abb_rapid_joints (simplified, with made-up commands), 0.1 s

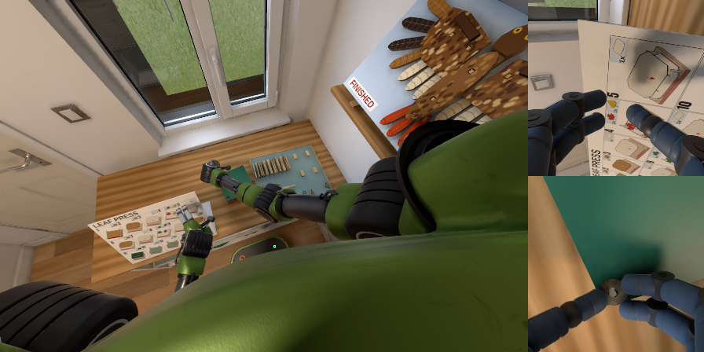R joints -37 26 48 -40 -48 -115, 577 79 857, 5 0 -100, -99 13 -5, 10, tips 0 -16 129, 12 13 131, -12 9 130. L joints -30 -39 133 -26 -79 47, 365 229 1050, 87 33 -37, -39 0 -92, 18, tips 0 18 146, 12 -17 146, -12 -17 147. Torso joints 787. Base. Head -20 64. Camera 90 -19 1771, 40 -15 -90, -34 -94 0
T_ROB_R: MoveAbsJ [-36.8,25.9,48.0,-40.1,-47.6,-114.8], v10, fine, tool0;
T_ROB_R: g_MoveTo 9.6;
T_ROB_R: Set_thumb [0.0,-15.6,129.3];
T_ROB_R: Set_index [11.5,12.8,130.5];
T_ROB_R: Set_middle [-11.5,9.3,130.5];
T_ROB_L: MoveAbsJ [-29.5,-39.5,132.8,-25.6,-79.3,47.1], v10, fine, tool0;
T_ROB_L: g_MoveTo 17.9;
T_ROB_L: Set_thumb [0.0,18.1,145.6];
T_ROB_L: Set_index [11.5,-17.1,146.4];
T_ROB_L: Set_middle [-11.5,-16.7,146.7];
Set_torso [786.7];
Set_base [0.0,0.0,0.0];
Set_head [-19.6,64.5];

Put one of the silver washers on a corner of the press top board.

T_ROB_R: MoveAbsJ [-36.7,26.4,46.4,-40.8,-46.7,-113.8], v80, fine, tool0;
T_ROB_R: g_MoveTo 6.2;
T_ROB_R: Set_thumb [0.0,-13.7,128.1];
T_ROB_R: Set_index [11.5,10.0,129.2];
T_ROB_R: Set_middle [-11.5,8.4,130.3];
T_ROB_L: g_MoveTo 17.7;
T_ROB_L: Set_thumb [0.0,17.4,145.1];
T_ROB_L: Set_index [11.5,-16.5,146.3];
T_ROB_L: Set_middle [-11.5,-16.9,146.7];
Set_base [-0.1,0.0,0.0];
